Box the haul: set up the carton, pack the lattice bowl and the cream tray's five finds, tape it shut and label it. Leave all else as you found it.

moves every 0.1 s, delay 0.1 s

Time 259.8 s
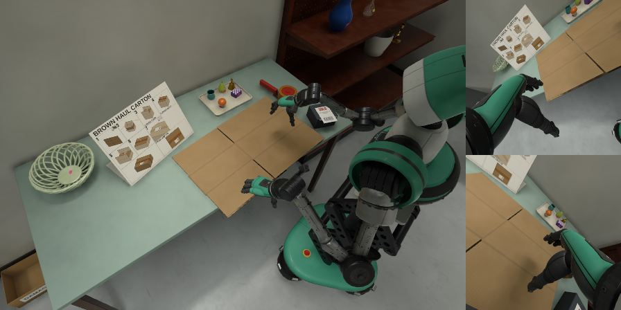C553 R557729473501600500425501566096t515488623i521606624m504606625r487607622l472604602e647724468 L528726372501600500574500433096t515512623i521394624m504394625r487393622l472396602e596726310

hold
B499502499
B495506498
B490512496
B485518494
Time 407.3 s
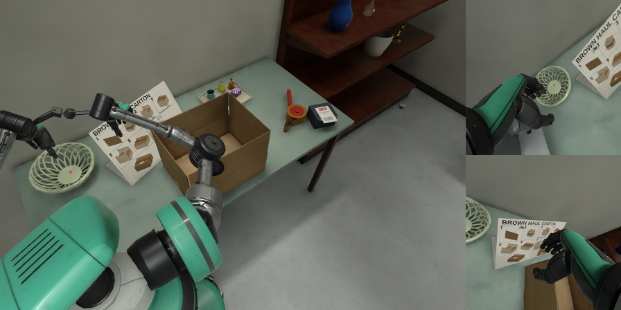C553 R396686415500600500481499598046t515517624i521578625m504578625r487579621l473581610e474677381 L343688391508599489558486420051t515486624i521421625m504420625r488419621l472418609e333668298

B501528500
B501521500
B501515500
hold
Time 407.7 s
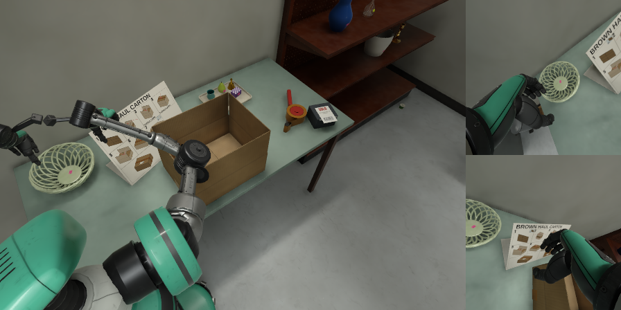C553 R387686409500600501481499598046t515517624i521578625m504578625r487579621l473581610e468677377 L334688386508599489558486420051t515486624i521421625m504420625r488419621l472418609e326668294

L502500502
hold
hold
hold
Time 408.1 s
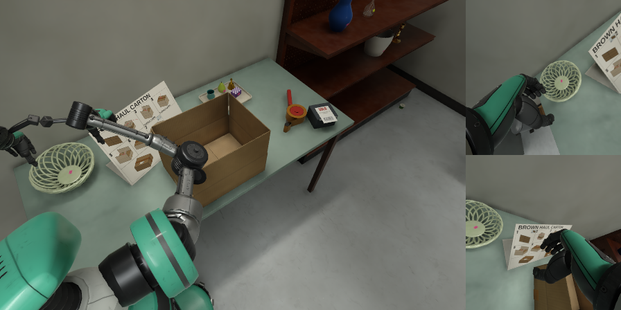C553 R386686409500600500481500598046t515517624i521578625m504578625r487579621l473581610e466677376 L334688385508599489558486420051t515486624i521421625m504420625r488419621l472418609e325668293

hold
L497520503500501500500
L495541507500502500500
L494555509500503500500
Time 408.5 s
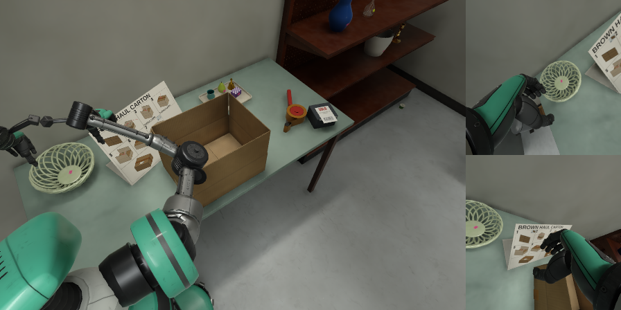C553 R386686408500600500481499598046t515517624i521578625m504578625r487579621l473581610e466677376 L333690386508599489558486419051t515486624i521421625m504420625r488419621l472418609e325669293

L493553509500503500500
L493553509500503500500
L493552509500503500500
L494553509501503500500e505518499
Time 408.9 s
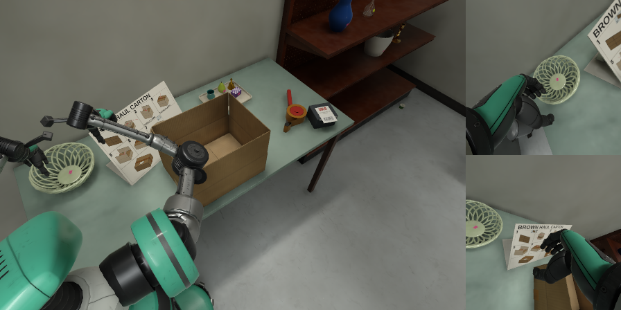C553 R386686409500600500481500598046t515517624i521578625m504578625r487579621l473581610e466677376 L330714390508599488554485417051t515486624i521421625m504420625r488419621l472418609e327681292

L494553509501503500500
L493553509501503500500
L494549508500503500500
L496532505
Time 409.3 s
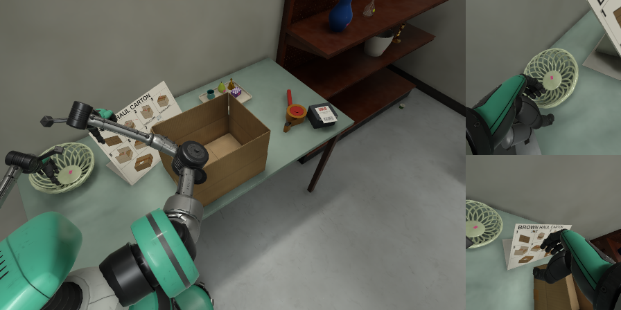C553 R386686409500600500481500598046t515517624i521578625m504578625r487579621l473581610e466677376 L328733393507599488550486415051t515486624i521420625m504420625r488419621l472418609e329686293

L499513502501501500500
hold
hold
hold
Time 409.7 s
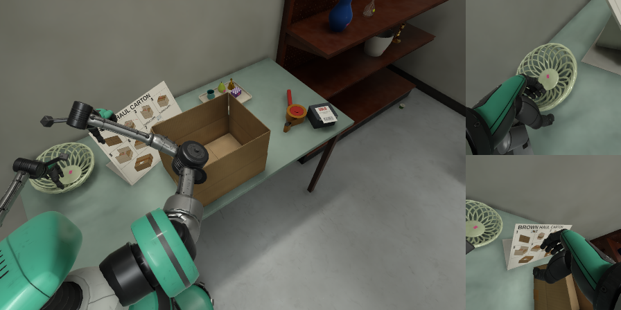C553 R386686409500600500481500598046t515517624i521578625m504578625r487579621l473581610e466677376 L327741394507599488549486414051t515486624i521420625m504420625r488419621l472418609e331688293

hold
L500516501
L499532502
L500537501
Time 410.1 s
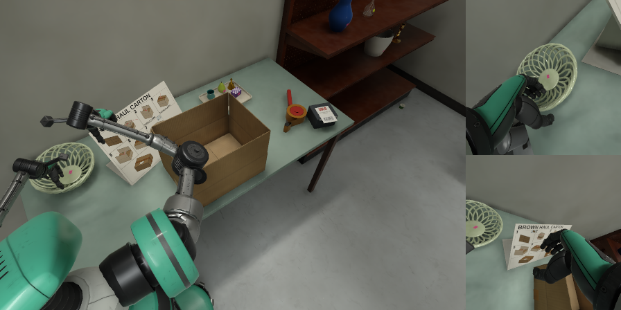C553 R386686409500600500481500598046t515517624i521578625m504578625r487579621l473581610e466677376 L327743394507599488549486414051t515486624i521420625m504420625r488419621l472418609e332689293

L500527501
L500522500
L500519500t500497500i500502500m500503500r500503500l500502500
L500512500t500495500i500505500m500505500r500505500l500504500
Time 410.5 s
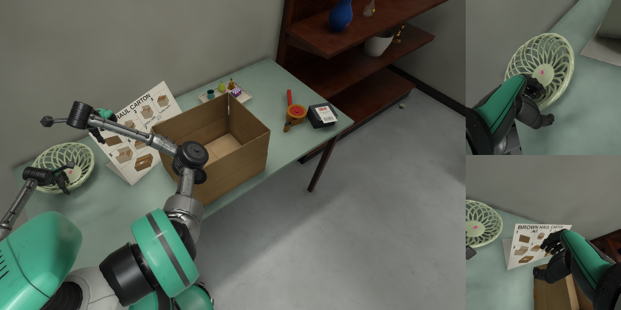C553 R386686409500600500481500598046t515517624i521578625m504578625r487579621l473581610e466677376 L327755395507599488549486414051t515486624i521420625m504420625r488419621l472418609e336693295

L500506500t500495500m500505500l500504500
Lt500495500i500504500m500505500r500505500l500504500
Lt500496500i500504500m500505500r500505500l500504500
Lt500496500i500504500m500505500r500505500l500504500
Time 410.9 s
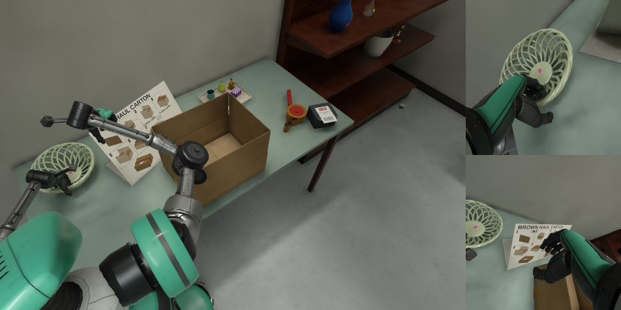C553 R386686409500600500481500598046t515517624i521578625m504578625r487579621l473581610e466677376 L327759395507599488549486414039t515480625i521426625m504427625r488426622l472423609e337694295

Lt500496500i500504500m500505500r500505500l500504500
L500500500t500496500i500499500m500505500r500499500l500504500
Lt500495500m500505500l500505500
Lt500495500m500505500l500505500
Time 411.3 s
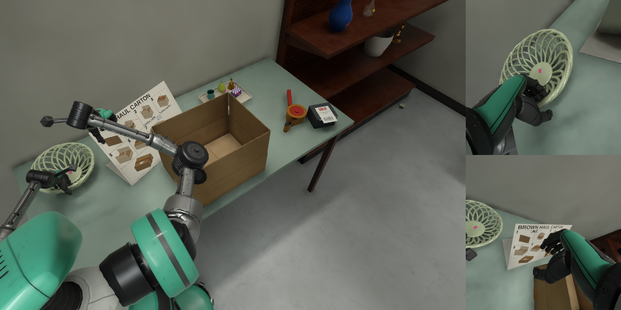C553 R386686409500600500481500598046t515517624i521578625m504578625r487579621l473581610e466677376 L327759395507599488549486414031t515476625i521428625m504432625r488428622l472428609e337694295

L501500498t500495500m500505500l500505500
L503500493t500495500m500505500l500505500
L506499488t500496500m501500500l500505500
L510499481t500496500m500500499l500506500e481507481
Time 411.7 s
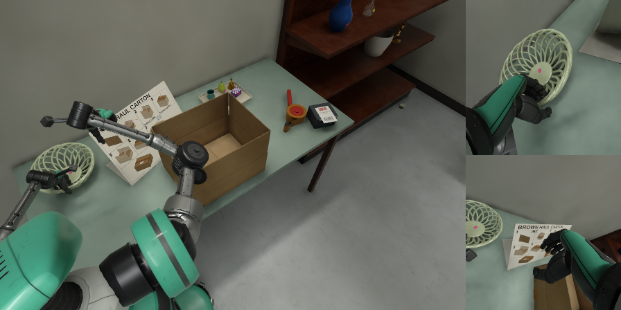C553 R386686409500600500481500598046t515517624i521578625m504578625r487579621l473581610e466677376 L328759394507599488549486414023t515469625i521426625m504437626r488426622l472435609e335695292

L513499476t500496500l500501500e479507478
L516500470t500496500l500500499
L517499468t500496500
L519500467t500496500i501500500m501500500l500499500
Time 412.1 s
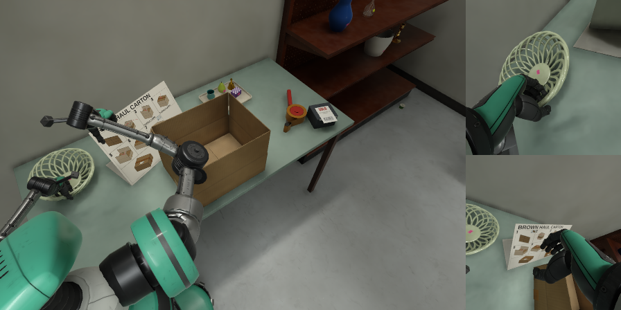C553 R386686409500600500481500598046t515517624i521578625m504578625r487579621l473581610e466677376 L332759385507599489549487414019t515465625i521425625m504436625r488426622l472437609e328698285

L518500468t499496500m501500500
L519500468499500500500t499496500m500501500
L519500467t500495500m499500500
L519500467t501496498i499503499m499501499l500498500e489504478
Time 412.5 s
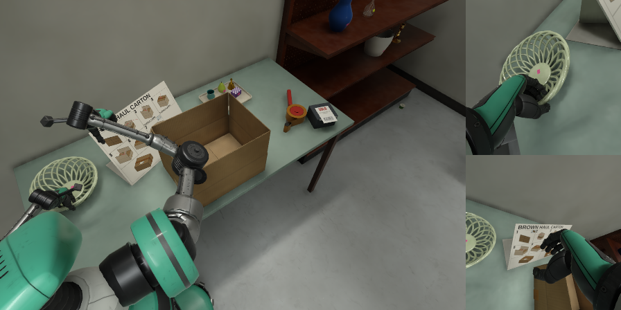C553 R386686409500600500481500598046t515517624i521578625m504578625r487579621l473581610e466677376 L340758372507599489549487414016t515461625i522425625m505435625r488426622l472435609e323702275

L517501469t501495498i499504500m500503499r500501500l500499500e490502480
L511500480t500499499i500501500m500502500
L505499491t500502500i501499500m501500500r500499500l500501500
L501498499t500503501i501498500m500498500r500498500l500499500
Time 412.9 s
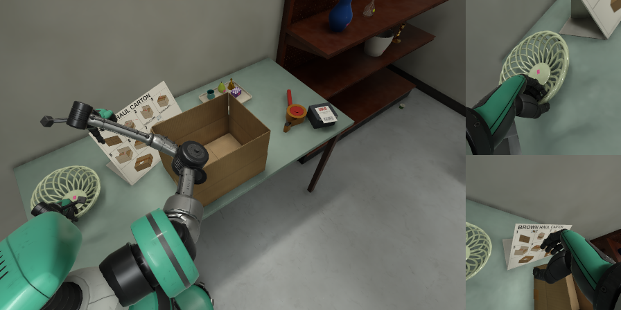C553 R386686409500600500481500598046t515517624i521578625m504578625r487579621l473581610e466677376 L346758361507599488549487414015t515460624i521424625m504434626r488427622l473434609e319703267

Lt500503501i500498500m500498500r500497500l500498500
L500497501t500504500i500497500m500497500r500497500l500497500
L500496500t500507500i500494500m500495500r500494500l500495500
L500492500t500517500i500490500m500490500r500490500l500490500
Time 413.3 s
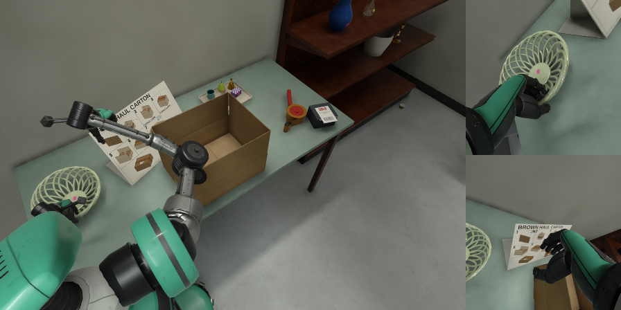C553 R386686409500600500481500598046t515517624i521578625m504578625r487579621l473581610e466677376 L346758361507599488549486414021t515463625i521422625m504432626r488424622l473433609e319703267

L500487500t500522500i500486500m500486500r500486500l500488500
L500477500i500491500m500491500r500491500l500490500
L500469500i500497500m500497500r500497500
L500461500t500502500i499503500m500502500r500502500
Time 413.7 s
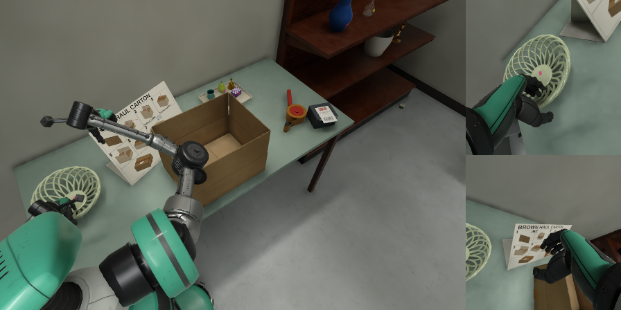C553 R386686409500600500481500598046t515517624i521578625m504578625r487579621l473581610e466677376 L346753361507599488549486414055t515484625i522408626m504419626r488410622l473420610e318701267

L500460500i499504500r500504500
L500473499i500504500r500504500
L500488499i500504500r500504500
Li500504500r500504500
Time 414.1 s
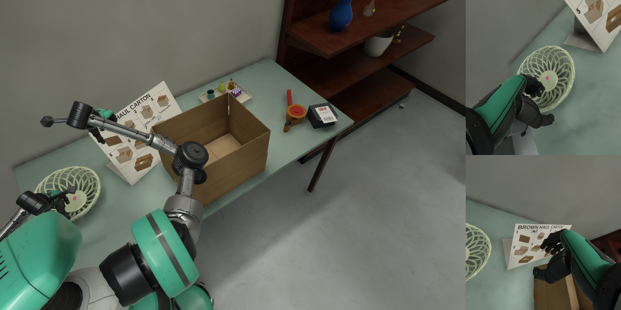C553 R386686409500600500481500598046t515517624i521578625m504578625r487579621l473581610e466677376 L346739361507599488549486414055t515486625i521412626m504420626r488413622l473418609e316697269

Li500505500r500505500
Li500505500
R494503500499502501500t500501500r500497500l500498500 L489500502502493500500t500498500m500503500r500504500l500503500
R482510500498505504500t500508499i500496500m500498500 L469500504505479499500i500505500r500504500e496499495
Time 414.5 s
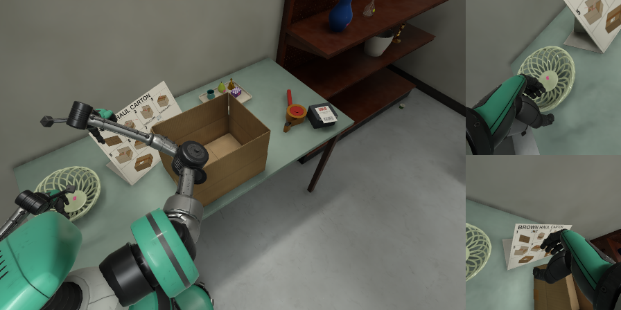C553 R386686409500600500481500598046t515517624i521578625m504578625r487579621l473581610e466677376 L346738360507599488549486414052t515486625i521417626m504420626r488419622l473418609e316697269

R472517500497508505500t500504500m500496500r500496500l500497500 L452501505507468499500t500496500i500505500m500505500r500505500l500504500e496499493
R468520500497509506500t500509499i500495500m500497500l500497500 L446501505508465499500t500496500i500505500r500504500l500503500
R469521500497511506500t500499500i500499500l499500500 L449501505508465499500t500495500i500505500m500504500r500505500l500504500
R473526500497514506500t500501500i500499500m500499500r500498500l499497500 L454502505507465498500t500497499i500502499m500502499
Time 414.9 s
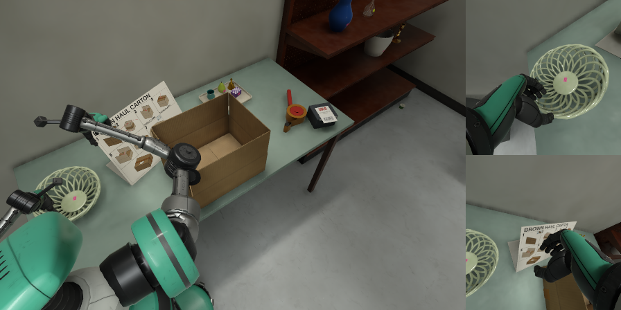C553 R377691409494600497490502600037t515522624i521574625m504575625r488575621l473577610e459679375 L331739363511599499576491436043t515482625i521423626m504425626r488424622l473422609e315697267

R477532500497518506500t500507499i500496499m500497499r500498500 L461501504506465497500t501491498i500505499m500504499l500503500
R481540501496522507500t500499500i499500500m499500500r500498500 L467501504505466497500t500498500i500501500m500501500
R484546501496526507500t500506499i500496500m500498500 L473502503504467496500t500493499i500504500m500502500e508500514
R486551500495530506500t500496501i500500501m500499501 L478503503504467495500t499503500i500500501m500499500e509500516
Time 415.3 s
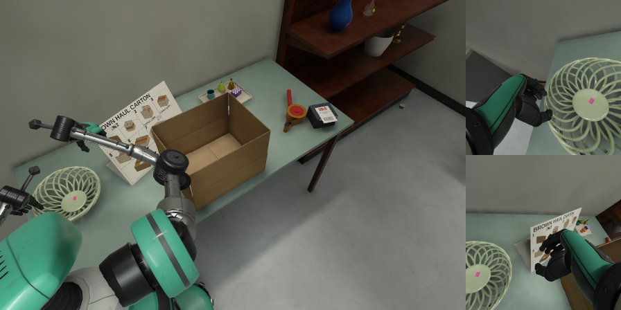C553 R367704409484599495514507599030t515527623i521571625m504573625r488572621l472575610e450685372 L314739365511599513597492478032t516475624i521428625m504429625r488427622l473426609e317699269

R488553499495532506500t500502500i500499500m500499500 L480502502504467494500t500503500e509500516
R489555499495533506500t500495501i500501500m500499500 L481503501504468494500e510500517
R489554500496533506500i500501500 L481502502504468494500
R488553499496532506500 L481503502504468494500
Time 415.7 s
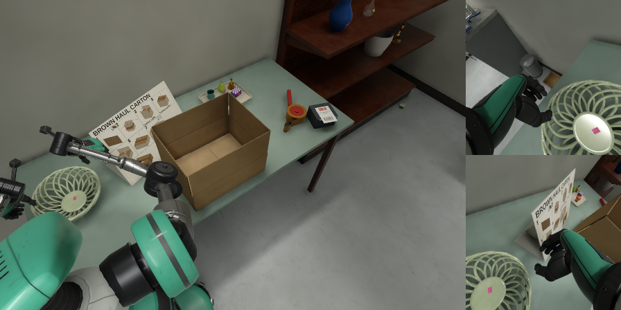C553 R361727409473596498557518580032t515524624i521570625m504572625r488572621l472574610e438695365 L305741366511596524595483527035t515478624i521428626m504428625r488428622l473426609e322698277

R491543498496525504500 L485503501503475495500
R496523499498514502500 L492501500501487497500
L498499500500496499500
hold
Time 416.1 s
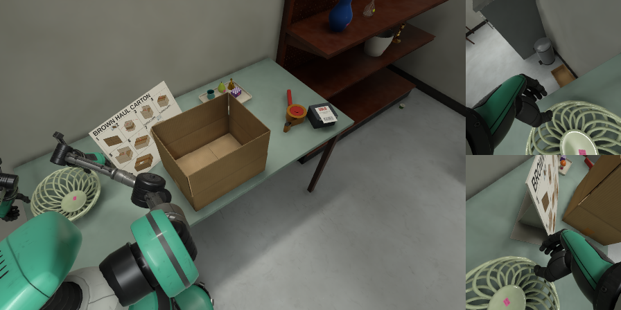C553 R357742408469595502576524560034t515522624i521571625m504571625r488572621l472574610e432698360 L299742367509595530582476552035t515478624i521428626m504428625r488428622l473426609e325698281

hold
hold
hold
R499499500
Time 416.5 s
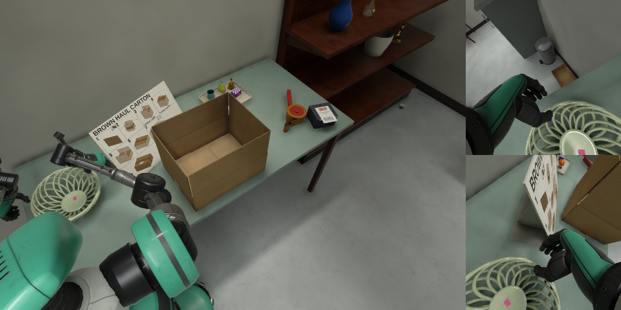C553 R358741408469595503577523560034t515522624i521571625m504571625r488572621l472574610e432698360 L299741367509595530582476552035t515478624i521428626m504428625r488428622l473426609e325698282

R499499500
hold
hold
R495517498e497501497 L502516502
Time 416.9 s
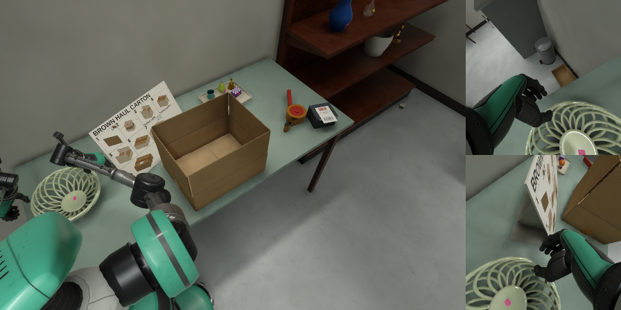C553 R357741408469595503576523560034t515522624i521571625m504571625r488572621l472574610e431697360 L299741367509595530582476552035t515478624i521428626m504428625r488428622l473426609e325698282

R491533496 L504532504
R490537495 L506536504
R492527496 L505527504
R494522495 L506522503
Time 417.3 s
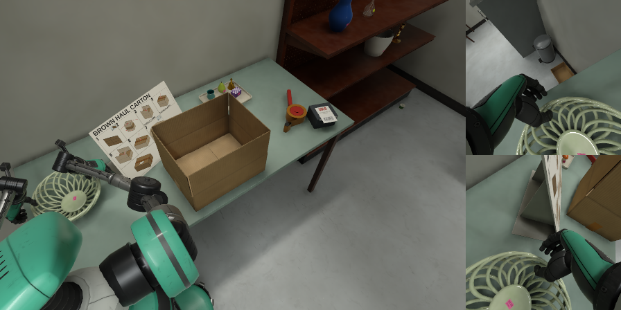C553 R354752407469595502576523560034t515522624i521571625m504571625r488572621l472574610e429699357 L301752369509595530582476552035t515478624i521428626m504428625r488428622l473426609e327700283

R495520495t500503500i500498500m500498500r500497500l500498500 L506519503t500498500i500504499m500502500r500503500l500502500
R497513497t500505500i500495500m500496500r500495500l500496500 L504513502t500496500i500507499m500504500r500505500l500504500
R499506499m500496500r500495500l500495500 L501506501i500506500m500504500r500505500
Rt500504500i500495500m500496500r500495500l500495500 Lt500497500i500504500m500504500r500506500l499505500
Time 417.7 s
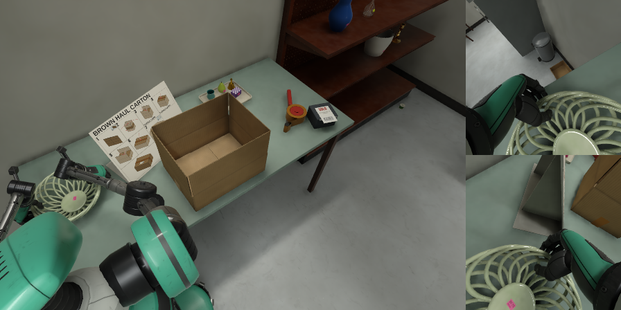C553 R352759406469595503576523560026t515526624i521567625m504568625r488567621l472571610e426700354 L303759370509595530582476552027t515475624i521434625m504432625r488432622l473429609e331702284

Rt500504500i500495500m500496500r500495500l500494500 Lt500497500i500504500m500504500r500505500l499505500
Ri500495500m500496500r500495500l500494500 Lt500497500i500505500m500504500r500506500l500505500
Rt499504500i500495500m500495500r500495500l500494500 L501500500t500497500m500504500r500506500l500506500
Rt499504500i500495500m500495500r500495500l500494500 Lt500497500i500505500m500504500r500506500l500506500
